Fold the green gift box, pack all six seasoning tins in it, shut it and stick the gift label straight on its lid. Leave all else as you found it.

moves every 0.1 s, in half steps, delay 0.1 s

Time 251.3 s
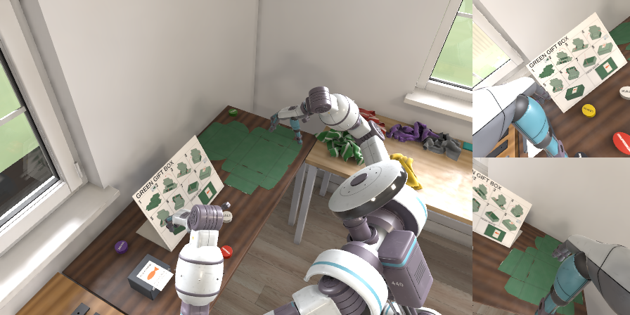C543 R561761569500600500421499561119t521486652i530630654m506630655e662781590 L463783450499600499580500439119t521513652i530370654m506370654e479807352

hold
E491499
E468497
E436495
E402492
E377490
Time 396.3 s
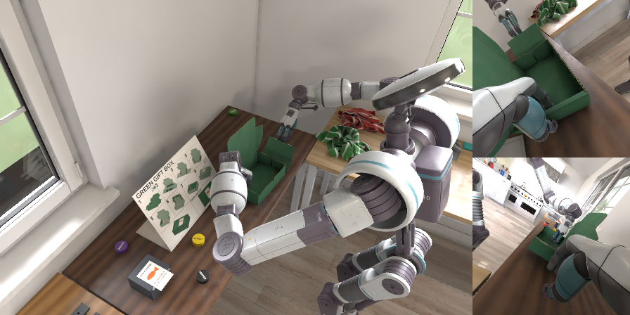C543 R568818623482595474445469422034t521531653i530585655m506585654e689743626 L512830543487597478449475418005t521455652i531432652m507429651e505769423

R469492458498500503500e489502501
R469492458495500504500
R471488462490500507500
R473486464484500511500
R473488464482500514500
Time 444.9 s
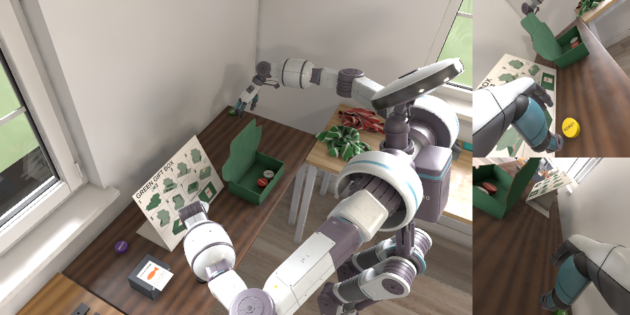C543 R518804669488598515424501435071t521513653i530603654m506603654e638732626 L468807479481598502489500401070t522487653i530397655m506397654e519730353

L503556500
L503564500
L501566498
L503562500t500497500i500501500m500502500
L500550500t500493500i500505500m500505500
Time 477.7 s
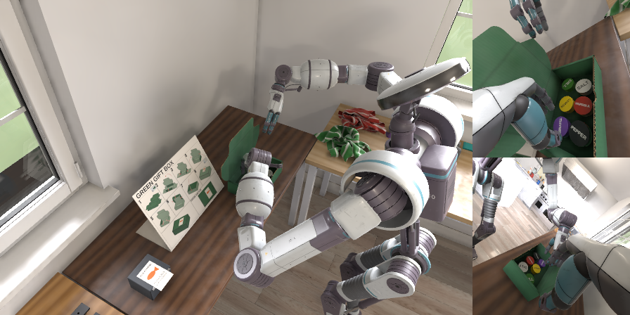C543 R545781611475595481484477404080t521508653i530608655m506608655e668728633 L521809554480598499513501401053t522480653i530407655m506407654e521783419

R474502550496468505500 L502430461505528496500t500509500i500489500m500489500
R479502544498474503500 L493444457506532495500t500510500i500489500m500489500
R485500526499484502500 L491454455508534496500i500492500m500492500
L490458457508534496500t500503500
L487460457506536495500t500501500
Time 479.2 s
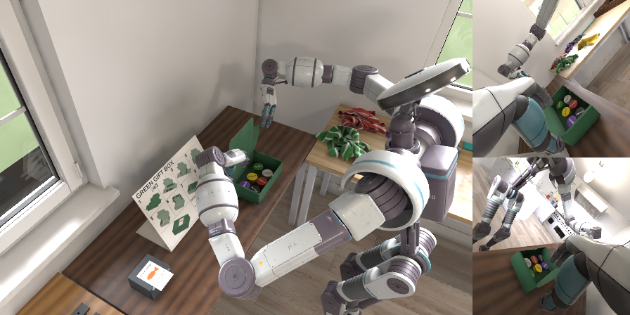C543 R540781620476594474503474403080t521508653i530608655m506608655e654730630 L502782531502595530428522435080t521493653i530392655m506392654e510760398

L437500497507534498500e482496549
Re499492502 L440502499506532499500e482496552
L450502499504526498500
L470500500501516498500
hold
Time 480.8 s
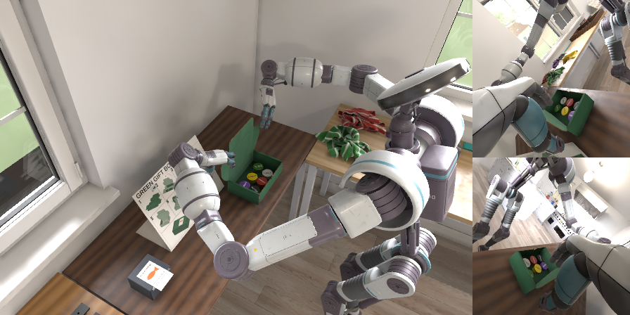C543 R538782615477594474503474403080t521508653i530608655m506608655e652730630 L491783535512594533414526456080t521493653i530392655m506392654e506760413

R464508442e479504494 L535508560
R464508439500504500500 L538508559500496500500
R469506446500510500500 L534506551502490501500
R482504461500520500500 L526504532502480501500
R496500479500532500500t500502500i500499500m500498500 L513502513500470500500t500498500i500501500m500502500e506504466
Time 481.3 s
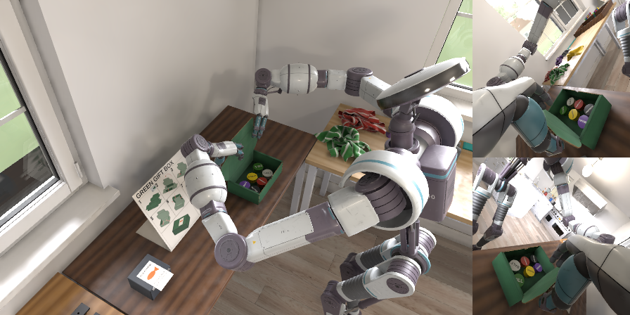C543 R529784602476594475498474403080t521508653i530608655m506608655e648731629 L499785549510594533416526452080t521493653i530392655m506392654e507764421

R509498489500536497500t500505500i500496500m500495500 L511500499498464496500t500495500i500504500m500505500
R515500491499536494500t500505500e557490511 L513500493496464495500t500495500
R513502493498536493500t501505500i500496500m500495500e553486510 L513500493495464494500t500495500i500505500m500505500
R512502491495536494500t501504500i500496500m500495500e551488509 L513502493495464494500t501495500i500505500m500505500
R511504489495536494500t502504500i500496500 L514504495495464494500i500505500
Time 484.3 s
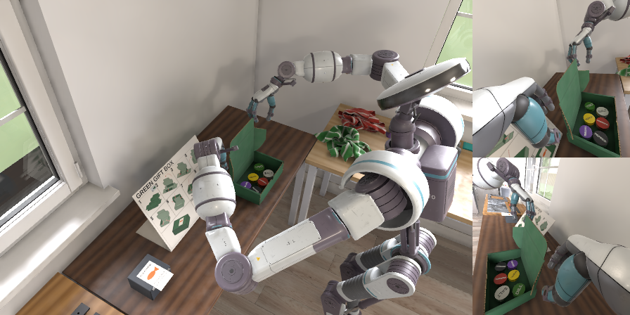C543 R535772613499595468403491478045t522526653i530589654m506592654e674714635 L492773539528595516526509404047t521476653i530409655m506408655e507756398

R477524510485528486500e480494500 L481524515495472481500
R479532501489526489500e480500500 L489534517495474484500
R486540489493518492500t500499500m500500499e486508499 L502540517497482490500
R493536482e496508499 L513536515500492497500
R498522486500502500500 L514524508
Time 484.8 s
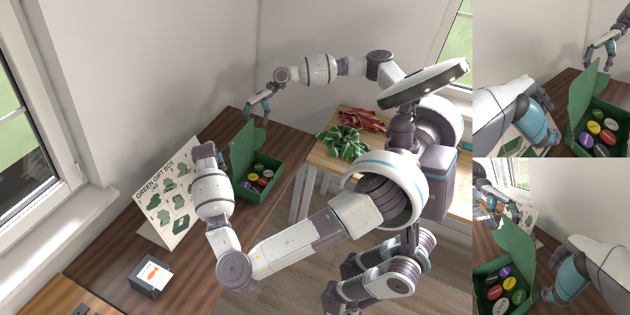C543 R530780612501590457400500499048t522524653i530592655m506592654e669714635 L489781543537591520547500412048t521476653i530408655m506407655e508759401

R502510494
hold
hold
hold
hold
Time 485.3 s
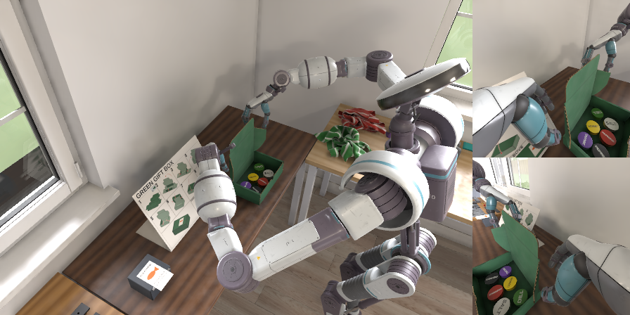C543 R530782611500591458400500500048t522524653i530592655m506592654e668714635 L491783544537591520547500412048t521476653i530408655m506407655e509761402

R496498479 L517500511
R492498458500498500500 L534500521498498499500
R488500450 L540500526
R490502451 L538498527
R494502452 L534502524t501500500
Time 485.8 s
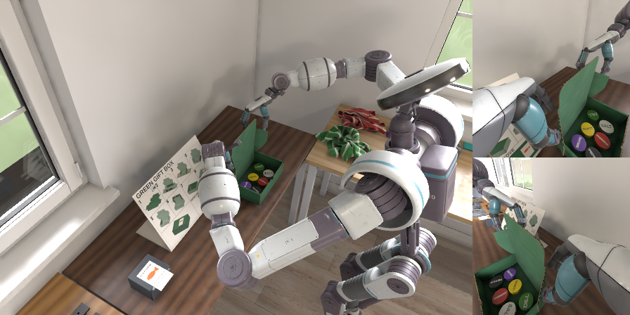C543 R529782603501591458400500499049t521523653i530592655m506592654e667714635 L497783548537591520548499412049t520477653i530408655m506407655e509762405

R499504459t501501500e497490500 L534504521e499506514
R511512466e506492502 L536506515t502498500e502504507
R522520469t502502500 L535510507
R531528473 L536520495t503497500
R536534477 L535526487t504496500
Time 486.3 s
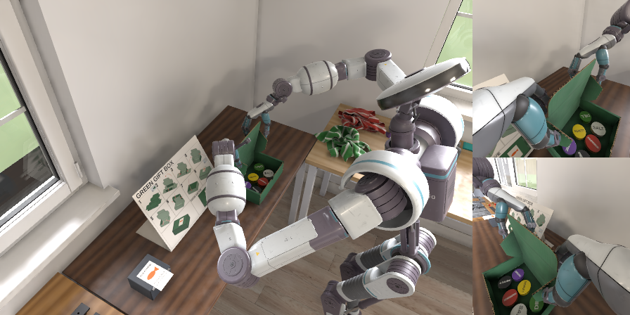C543 R531785593501591458400500498049t520523653i530592655m506592654e667713635 L506785552537591520548499412050t519478653i530408655m506407655e509764408

R533536483t503502501 L532530482
R529540485t503502500 L527534481t503496499
R527546488500498500500e516512499 L523540483t503496499
R525550491500496500500 L521540486
R525546491500488500500t501503500i500496500 L515542487
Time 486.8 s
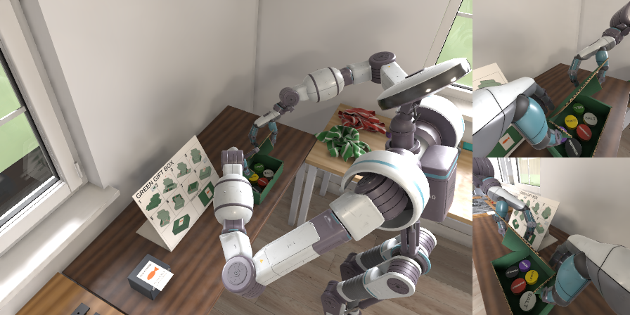C543 R539794589500591458400499498051t522522653i530595655m506592654e673716635 L514793547537591520548500412050t523478653i530408655m506407655e513767402

R527546491500476497500 L513542487500504500500t500495500
R532544492500466497500t501504500i499495500m500499501 L514536485501516498500
R532540494500462497500i499495499 L515528484501526498500t501494500
R532540492500464497500i499495499m500499501 L515526481500532500500
R526536490500470497500i499497499 L517530478500534500500
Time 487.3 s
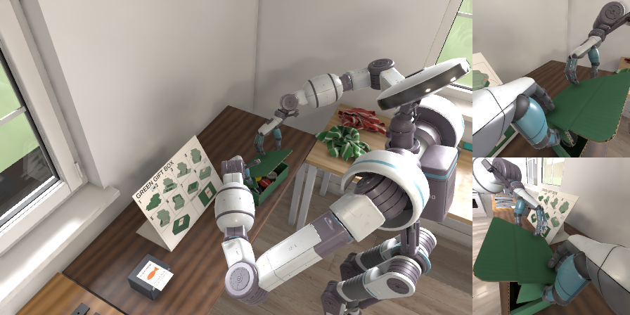C543 R547804587510591459404498473047t523525654i530591654m506593655e674724634 L519803543540591515535500406048t521476653i530408655m506407655e516769397

R516524492500482497500t500501500i500499500e486508499 L519530482500530500500t500498500m500501500
Rt499499500i500502501 L518526486498526499500t499503500
Rt499498500 L512516491498516499500
R502502501500498497500m499501500 L505508496t499503500
Lt499502500
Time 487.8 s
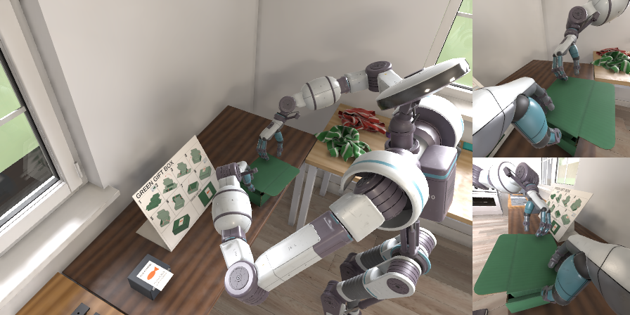C543 R550808586515591461407499463047t522524653i529592655m506592655e672727633 L523808539541591506514500401047t522475653i530408655m506407654e516769397

Lm500501500
hold
Re505520496
Re512542491 Lm500502500
R500502500m501500500e514550488
Re513550487
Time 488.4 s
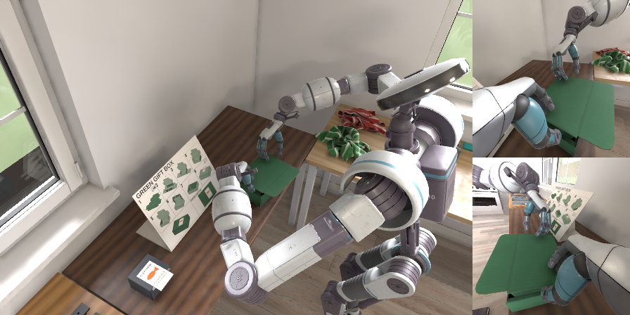C543 R550808586516591461407500462048t522524653i529592655m505593655e674734632 L523809539542591506514500401048t521476653i530408655m506407654e516769397

Re511552486
Re511552483
Re509552482 Lm499501501
Re507552481
R500504497e504556478
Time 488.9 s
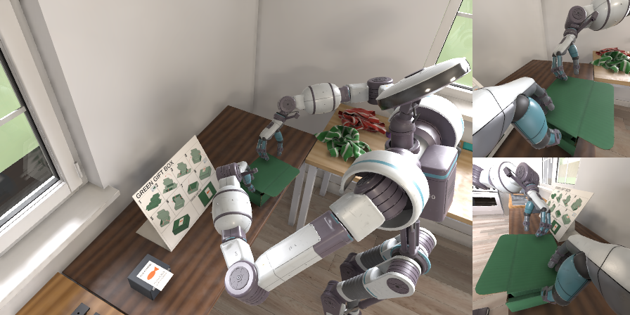C543 R550808587515591461407499463048t522524653i529592655m506593655e677745628 L523808539542591506514500401048t521476653i530408655m506408654e516769397

Re503556477
Re502556474
R500500497e499556472
Re498556470 Lm501500500
Re494558468
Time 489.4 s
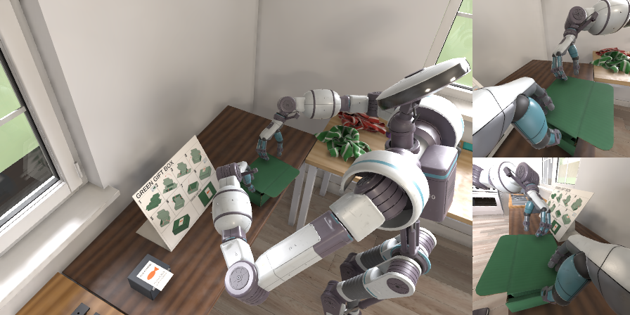C543 R550808586515591460407499463048t522524653i529592655m506593655e678760621 L523808539542591506514500401048t521476653i530408655m505408655e516769397

Re491558465
R498500499501498498500e489558461
Re485558458 Lm499500500
Re484558455
Re483558454
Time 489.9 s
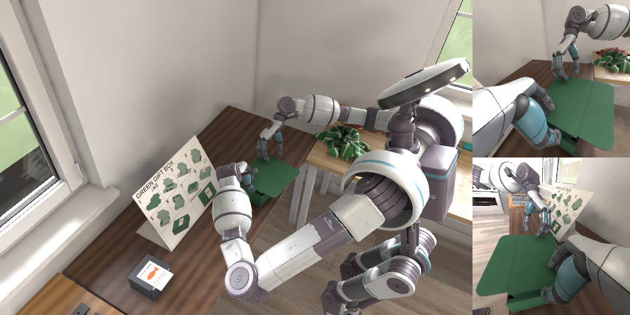C543 R550808586515591460407499463048t522524653i529592655m506593655e676776612 L523809539542591506514500401048t521476653i530408655m506408655e516769397

Re478558450 Lm500499500
R497500498e475556448
Re469554446 Lm500499500
Re466552443
Re464548442
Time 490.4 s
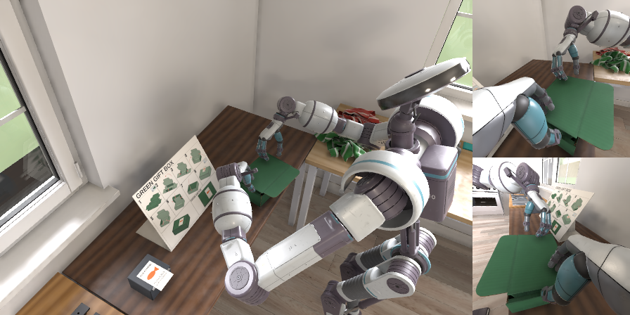C543 R550808587515590460407499463048t522524653i529592655m506593655e668794594 L523809539542591506514500401048t521476653i530408655m506408654e516769397

Re461544439
R497498498e457542439
Re452538438
Re451532436
Re448528437
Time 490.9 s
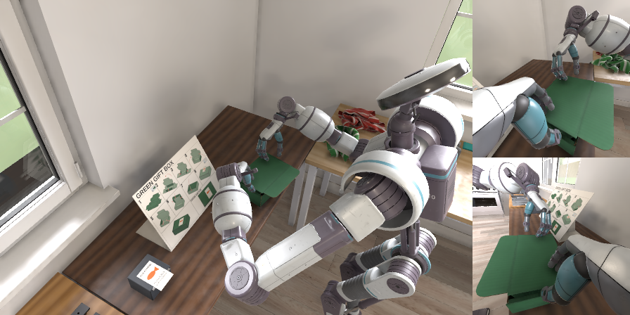C543 R550808587515590460407499464048t522524653i529592655m506593655e657805577 L523809539542591506514500401048t521476653i530408655m506408654e516769397

R497498498e458518453
Re479508478
hold
hold
R497488500t499499500i500501500e508490519 Lt500502500i500498500m500498501
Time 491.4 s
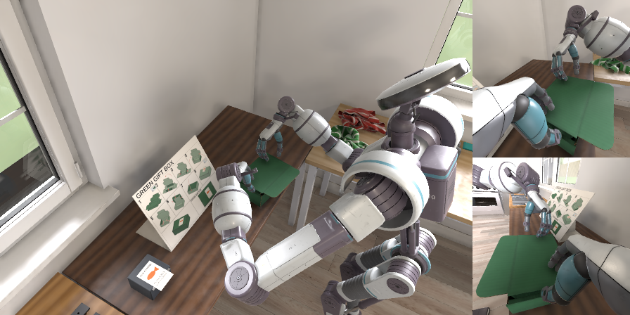C543 R550808586516591460407500463048t522524653i529592655m506593655e652808571 L523809539542591506514500401048t521476653i530408655m506408654e516769397

R498474499t499495500i500505500m500504500e518482539 Lt500505500i500495500m500494501
R501462498500500503500t500492500i500508500m500507500e523478546 Lt500508500i500491500m500489501
R503460492501500506500t500490500i500510500m500510500e527480541 Lt500510500i500490500m500485500
R505462481501502511500t500489500i500511500m500511500e537488531 Lt500511500i500489500m500481500
R506472466502502517500t500489500i500511500m500511500e547498514 Lt500511500i500490500m500482499
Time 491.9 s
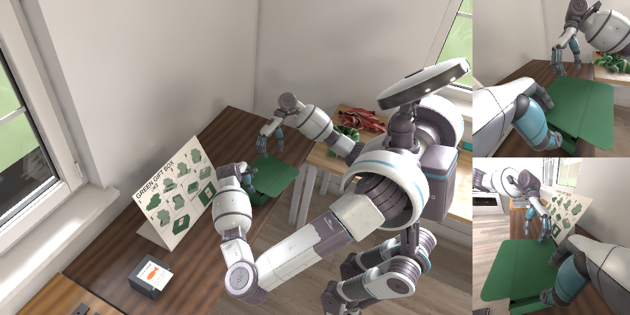C543 R550800585513592462407498463066t521515653i529601655m506601655e658803581 L523809539542591506514500401069t521485653i530398655m506395655e516769397

R507484458503504520500t500488500i500511500m500511500e546514490 Lm500487499
R507488455501504521500t500488500i500511500m500511500 Lm500492499
R507494458501502521500t500488500i500511500m500511500 Lm500498500
R506492459503502522500t500489500i500510500m500511500 Lm500501500
R507494458503504522500t500490499m500511500 Lm500503501
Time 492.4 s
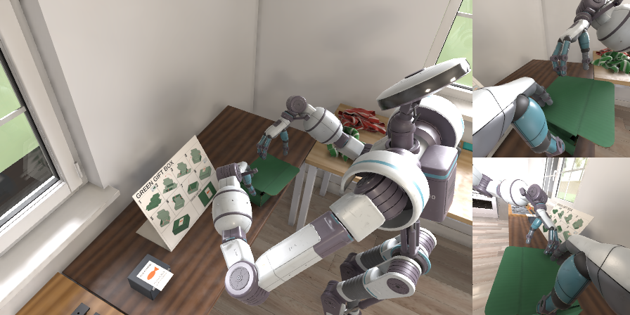C543 R551795574495593465408482465103t521496654i530620655m506619655e669808575 L523809539542591506514500401090t521495653i530390655m506380653e516769397

R509494456503504520500t500492498i500508498m500509499 Lm499504501
R509492456503502520500m500506500 Lm499505501
R507492458504502521500 Lm499507500
R505494458504502521500m500501500 Lm500507500
R506494456503502522500 Lm500507500
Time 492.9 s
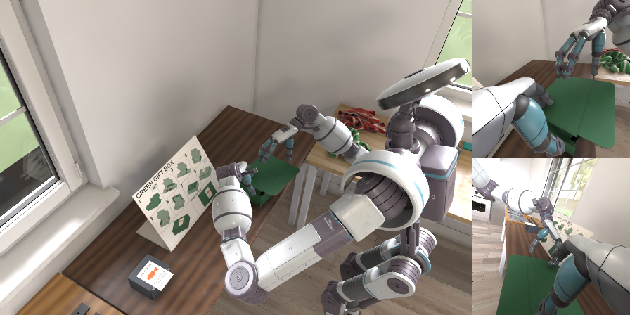C543 R552793564477592468412467467119t521487652i530630653m506631655e676813565 L523809539542591506514500401088t521495653i530390655m506383654e516769397

R506494456503502522500e529522439 Lm500506501
R507494458504504521500 L500500500m500506501
R506494456504504521500 L489480507
R507496458504502521500 L481460521497502500500m500504500
R508500461503502520500 L482454549495510506500m500500499
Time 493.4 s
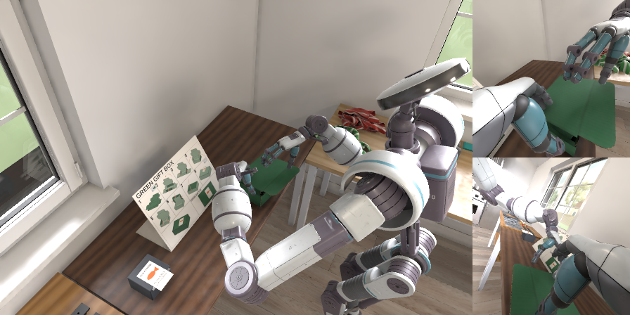C543 R553791552457586473420450468119t521486652i530630653m506630654e687819547 L521806540542591506514500401084t521495653i530390655m506392655e514768400

R508510463502502517500t501500500 L489466573490518513500m500498500
R507524475500502513500 L501484587487522517500m500497500e468488620
R507530485 L511498590487526520500e475486627
R506530492 L514508589487528523500e484486629
R504522495t501499500 L516510588487528523500e491482629
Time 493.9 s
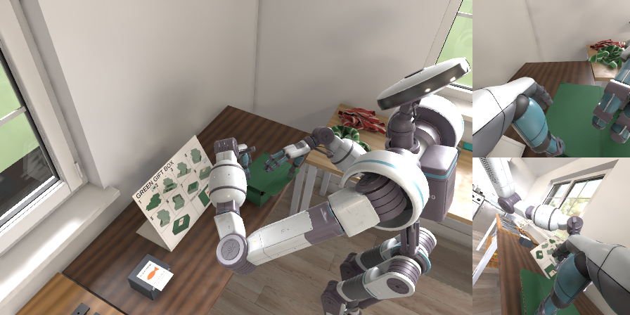C543 R555795545447581476425442468119t521487652i530630653m506630654e695821537 L520801560529595490495491401085t521495653i530390655m506390655e507765432

R501514498 L515510588487528523500
Rt502499500 L516514583487526520500
L515528565491520515500
L512544540495514514500
L509550515
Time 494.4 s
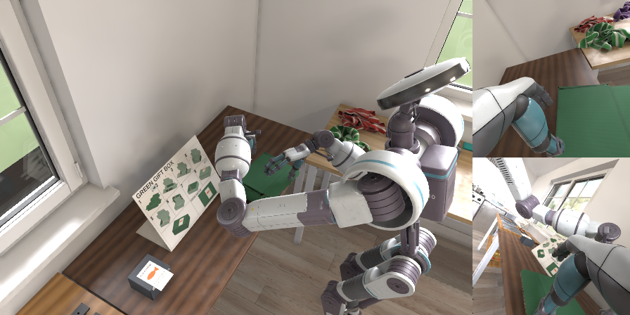C543 R555798545447581475425442468119t522486652i530630653m506630654e696821536 L523805579510596475477478405085t521495653i530390655m506389655e508761457

R500500497t500499499 L506544499500502503500
L504528495
Rt499500500
hold
hold
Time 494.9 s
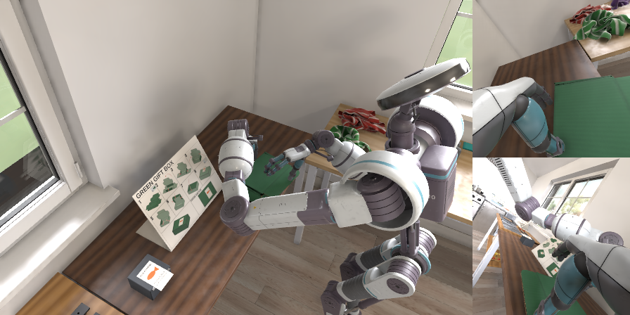C543 R555798544447581475425442468119t522486652i530630653m506630654e696821536 L524814580506596473474476406085t521495653i530390655m506389655e510764459

hold
Re496502492
Re485508473
Re473510456
Re468510450
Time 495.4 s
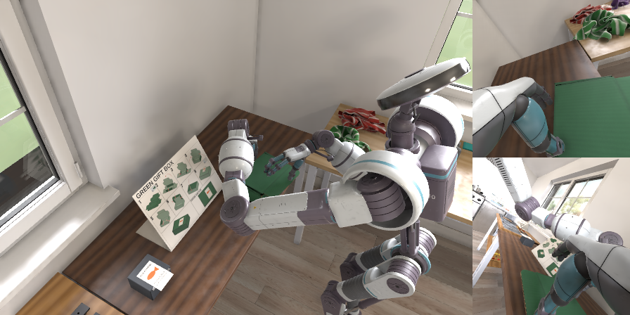C543 R555798544447581475425442468119t522486652i530630653m506630654e693822531 L525814580506596474474476406085t521495653i530390655m506389655e510765459

Re470508454
R500500500
R500500500
hold
hold
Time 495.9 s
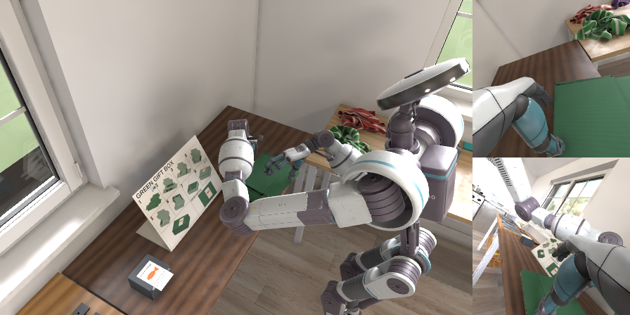C543 R555798544447581475425442468119t521486652i530630653m506630654e689823525 L524814580506596474474476406085t521495653i530390655m506389655e510765459

hold
R503512500e521496512 L505508496504502498500
R507526498499500502500e544490529 L511512493508502499500
R507538501493498502500e555488537 L511510493
R506542505486498502500e548486540
